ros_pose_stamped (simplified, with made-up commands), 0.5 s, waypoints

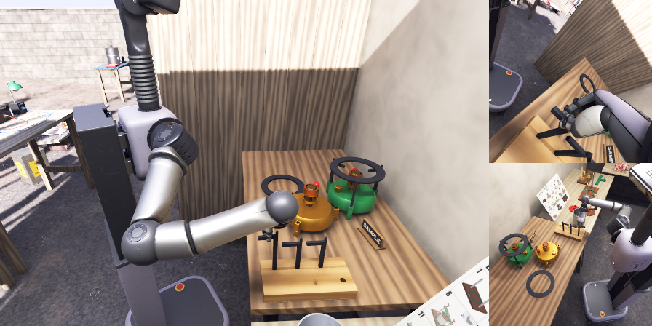R 221 -392 166, 0 0 -100, 49 87 0, 1, tips 12 32 104, 21 46 105, 5 47 105, -8 35 48. Base. Camera -122 -831 697, 46 75 -48, 85 -53 -1
pose: {position: {x: 0.2213, y: -0.3923, z: 0.1663}, orientation: {x: -0.256, y: -0.967, z: 0.000, w: 0.001}}
gripper: {position: 0.0010}
thumb: {thumb_x: 0.0125, thumb_y: 0.0324, thumb_z: 0.1041}
index: {index_x: 0.0206, index_y: 0.0455, index_z: 0.1055}
middle: {middle_x: 0.0054, middle_y: 0.0466, middle_z: 0.1048}
ring: {ring_x: -0.0082, ring_y: 0.0351, ring_z: 0.0478}
base: {forward: 0.0000, left: 0.0000, turn_left: 0.000}

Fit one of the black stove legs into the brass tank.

pose: {position: {x: 0.2266, y: -0.3838, z: 0.2863}, orientation: {x: -0.254, y: -0.967, z: 0.002, w: -0.002}}
gripper: {position: 0.0000}
thumb: {thumb_x: 0.0216, thumb_y: 0.0768, thumb_z: 0.0686}
index: {index_x: 0.0131, index_y: 0.0200, index_z: 0.0897}
middle: {middle_x: 0.0032, middle_y: 0.0236, middle_z: 0.0890}
ring: {ring_x: -0.0082, ring_y: 0.0357, ring_z: 0.0471}
base: {forward: 0.0001, left: 0.0001, turn_left: 0.000}
